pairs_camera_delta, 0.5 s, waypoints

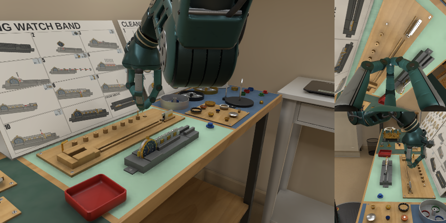R -63 -21 687, -3 94 35, 80 24 -55, 0, tips 0 -7 152, 7 4 153, -8 5 152. Base. Camera 295, 3 -94 -35

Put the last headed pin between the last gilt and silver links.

position x=+80 y=+28 z=-69 rotation rx=-0.2 ry=+0.0 rz=-0.1 thumb thumb_x=+0 thumb_y=+3 thumb_z=-2 index index_x=-3 index_y=-2 index_z=-2 middle middle_x=+3 middle_y=-2 middle_z=-2 | base forward=+0 left=+0 turn_left=+0.0
